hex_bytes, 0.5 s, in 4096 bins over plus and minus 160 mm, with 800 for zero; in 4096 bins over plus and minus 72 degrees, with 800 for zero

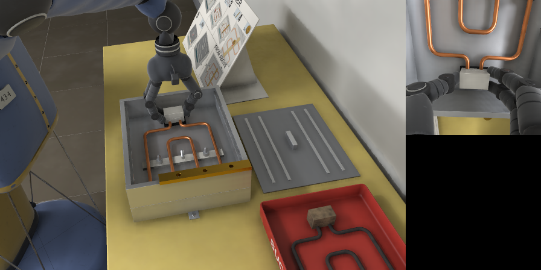R -110 675 885, -1 100 -5, -98 -2 -19, 45, tips 0 -33 175, 15 35 178, -15 35 177. Camera 1580, -3 65 76, 100 5 0

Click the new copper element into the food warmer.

8017FB7B27FE7FB800CD18007D281C80082B814800831817
